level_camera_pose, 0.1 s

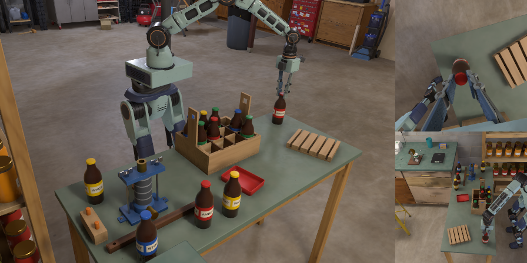R 452 613 1515, 1 100 0, 62 -1 -79, 28. Base. Camera 779, 2 49 87, 100 -5 0
R613653629501600500562499421028 B500500500

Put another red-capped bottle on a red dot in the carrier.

R612647628501600500562499421000
